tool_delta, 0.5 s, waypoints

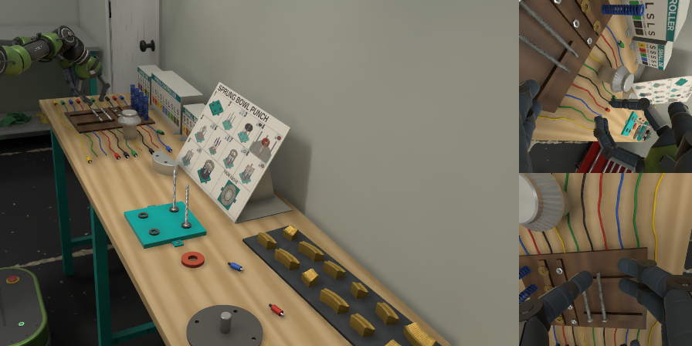R -528 655 1822, 12 99 7, -85 14 -51, 25, tips 0 -22 145, 12 21 146, -12 20 146. L -579 617 1919, 73 61 -31, 58 -79 -18, 126, tips 0 75 145, 12 -74 147, -12 -74 147. Base. Camera 783, 4 44 90, 100 -9 0

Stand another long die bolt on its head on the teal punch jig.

R501500500500500500499t500501500i500500500m500500500 L500501501500500500500 B498577499
